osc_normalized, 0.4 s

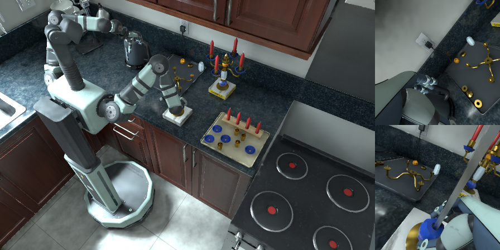R 405 -309 83, 11 46 -88, 99 -13 6, 42, tips 13 9 105, 20 61 106, 4 65 106, -9 36 47. L 489 26 309, 0 0 -100, -100 0 0, 81, tips 13 10 103, 18 -89 104, 3 -89 105, -11 -90 102. Base. Camera -424 -937 1212, 52 35 -78, 54 -84 -1

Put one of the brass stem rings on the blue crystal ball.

[0.000, -0.124, 0.218, 0.003, 0.000, 0.013, -0.60, 0.000, -0.051, 0.000, 0.002, 0.102, 0.001, 0.006, 0.071, -0.001, 0.000, 0.000, 0.032, -0.002, 0.004, 0.000, 0.000, 0.000, 0.000, -1.00, 0.000, 0.000, 0.000, 0.000, 0.000, 0.000, 0.000, 0.000, 0.000, 0.000, 0.000, 0.000, 0.000, 0.000, 0.000]
